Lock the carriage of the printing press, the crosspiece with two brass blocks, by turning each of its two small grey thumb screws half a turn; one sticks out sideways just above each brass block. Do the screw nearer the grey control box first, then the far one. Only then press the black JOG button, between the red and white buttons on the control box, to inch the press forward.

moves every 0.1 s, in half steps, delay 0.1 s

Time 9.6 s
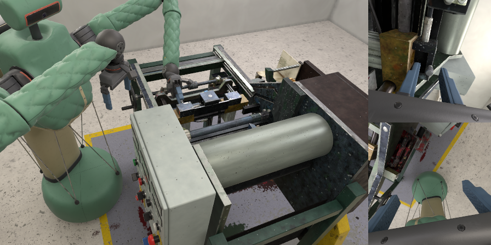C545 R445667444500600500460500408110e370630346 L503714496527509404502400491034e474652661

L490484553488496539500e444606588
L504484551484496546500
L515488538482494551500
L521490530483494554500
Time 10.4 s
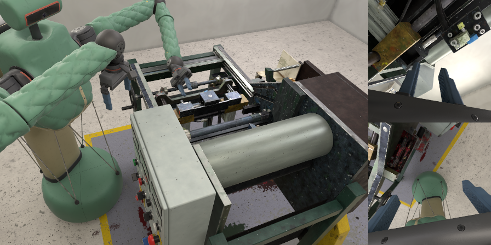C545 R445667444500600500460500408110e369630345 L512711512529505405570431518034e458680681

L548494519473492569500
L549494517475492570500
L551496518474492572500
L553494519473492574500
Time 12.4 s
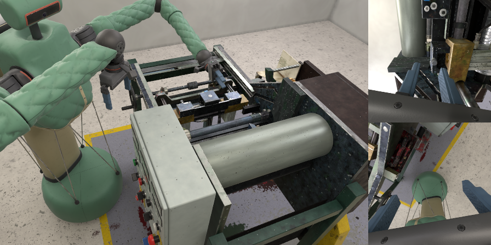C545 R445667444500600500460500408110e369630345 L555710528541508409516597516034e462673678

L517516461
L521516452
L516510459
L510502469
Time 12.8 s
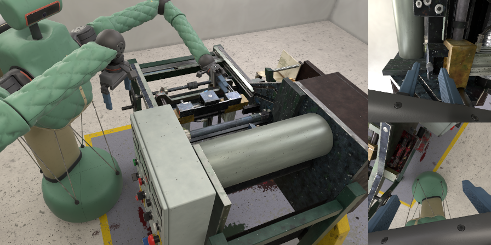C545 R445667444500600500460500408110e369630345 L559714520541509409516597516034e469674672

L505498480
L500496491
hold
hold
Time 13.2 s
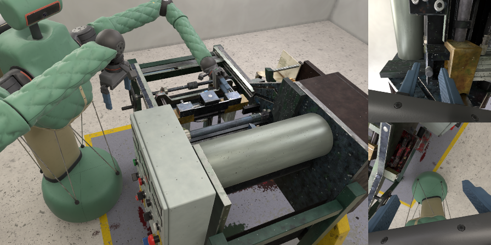C545 R445667444500600500460500408110e369630345 L560714518541509409516597516034e471675670

L498496499500500500466
hold
L496496498
hold
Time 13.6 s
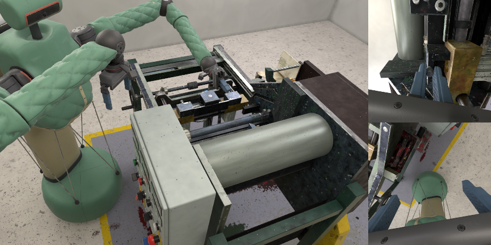C545 R445667444500600500460500408110e369630345 L561714518541508409516597516013e471675670

L496498498503500495500
L496498498515504469500
L496498498530506439500
L496498498540508413500
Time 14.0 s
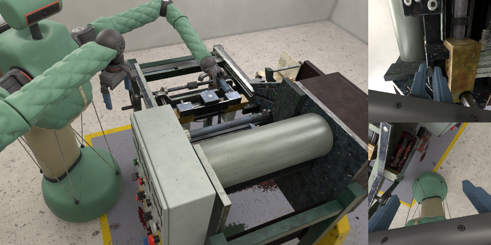C545 R445667444500600500460500408110e369630345 L561714518541508409537590524013e471676670

L496498498546508400500
L496496498550508393500
L496496498550508393500
L496496498549510395500
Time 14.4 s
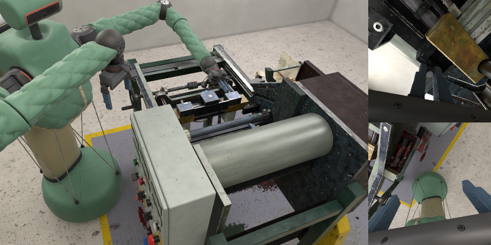C545 R445667444500600500460500408110e369630345 L561714518541508409585531542013e470683672

L496496498550510393500
L496496498547510394500
L496496498547510394500
L496496498547510394500
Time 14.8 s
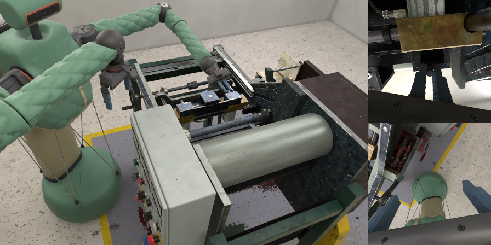C545 R445667444500600500460500408110e369630345 L561714518541509409581450531012e469687672

L496496498547510394500
L495496497546512396500
L495498497547512398500
L495498497547510398500e512496490
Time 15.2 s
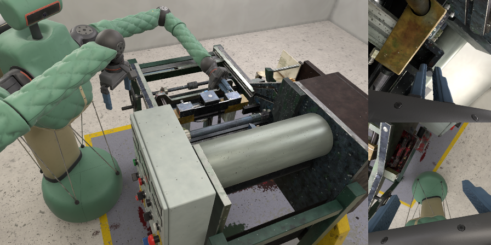C545 R445667444500600500460500408110e369630345 L561714518542508409524403503013e468693673

L496498498546510402500
L496498498542508414500
L496498498532506434500e512484490
L496498498518504462500
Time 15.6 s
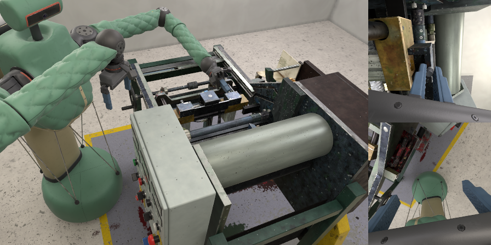C545 R445667444500600500460500408110e369631345 L561714518542508409471407478013e468693673

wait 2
L496498498503500499500
hold
R497498496501500498460 L496498498503500499521
R492504480505502489460
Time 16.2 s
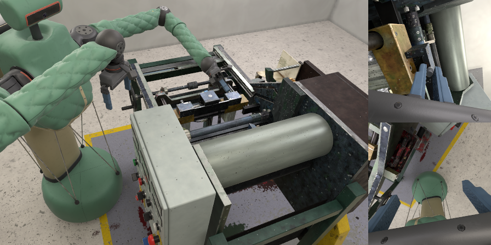C545 R445667444500600500460500408110e369631345 L561714518541507409460412475013e469692672

R486512460510504480460 L496496500
R483520434518508469460e400570445 L490492506
R485526417521510461460e374584443 L484488519
R489530408522510460460e364596449 L480484532
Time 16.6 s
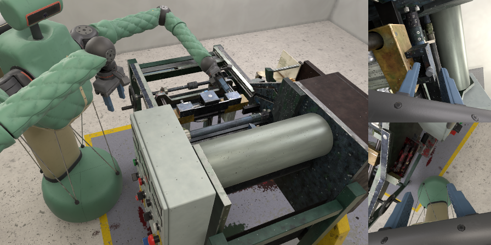C545 R444669437512599506458511410049e357638338 L560714519541508409460412474034e468691673

R498530408520508463470e370596461 L478476540
R507532408519508465500e375592473 L482466538497500496500e477474520
R511534405519508465500e376586484 L485454531497500492500e483478516
R513532404518508467500 L488446516495500491500e488486510
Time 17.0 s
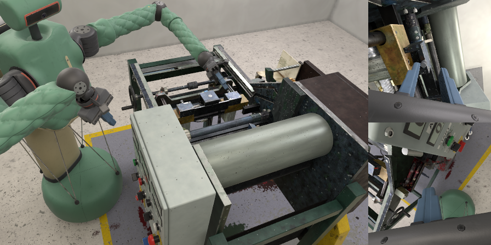C545 R444677416542589520459538417000e321661329 L556708527541507409459412475034e461685680

R515532405515508469500 L488442510495498491500
R522532406515508469500 L490440506494498490500
R523532407514506471500 L490440506495498488500
R525532408516506472500 L492440507495500488500
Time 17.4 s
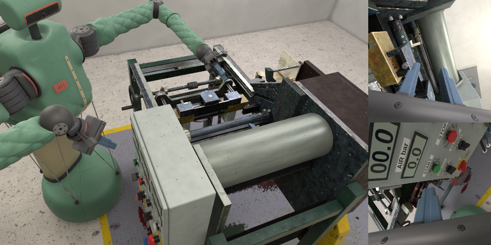C545 R448684397561575527465556425000e301674330 L554697529543501410453415477034e458685682

R527532409515508474500 L492440507496500489500
R528532407513508473500 L491438509495498488500
R529532409512506475500 L490442506494498490500
R530532410512506475500 L489442508494498490500
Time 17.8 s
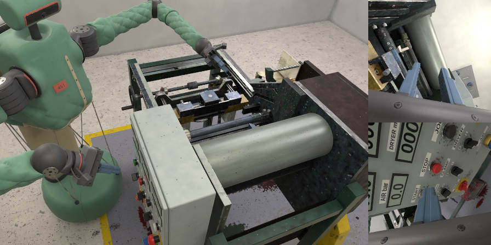C545 R454691377575559531474569432000e290680332 L553685530544495410447418479034e456685683

R533532414511506477500 L490440506495500488500
R529528423510506480500 L492446507495500491500
R524520438507504486500 L493456505496500494500
R512510466504502491500 L494474504497500496500
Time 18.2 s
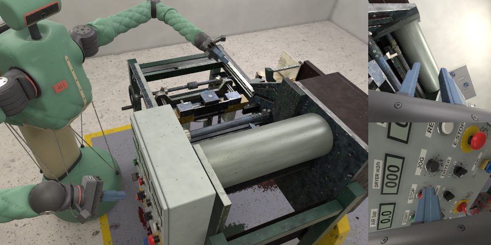C545 R460698360583545532482577439000e289682333 L551674531543489411442421482034e455685684

R503502488
hold
hold
hold
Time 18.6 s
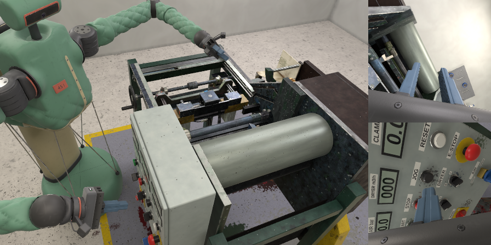C545 R461699357585542533484579440000e289683333 L551672531543488411441421482034e455685684

hold
R498496504 L499498502
R497494505 L500500504
hold
hold
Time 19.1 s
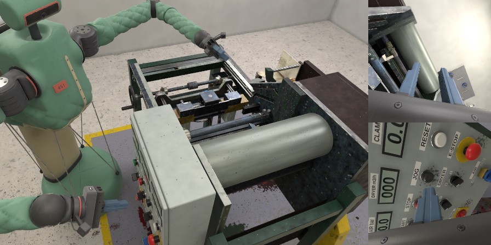C545 R461699358585542532484578440000e289683333 L551673532543488411441421482034e454685684

hold
R513512506
R527528513
R536540518
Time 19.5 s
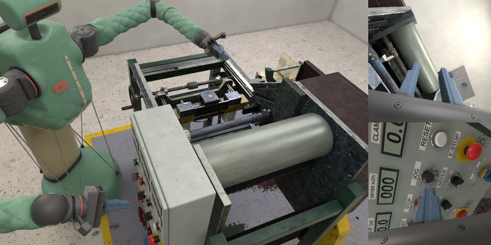C545 R464701359585542533484579440000e292683332 L551673532543488411441421482034e454685684

R535536515
R535520515e546496492 L497496501
R534504517e551490491
R531496515
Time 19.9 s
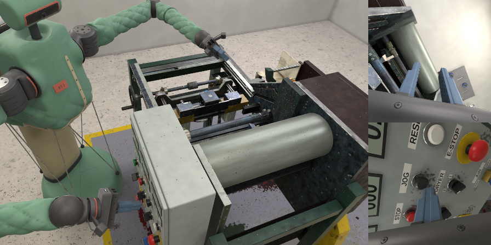C545 R471707361585542533484579440000e297683330 L551673532543488411441421482034e455685684

R527496513
R521496508
R516498508
hold
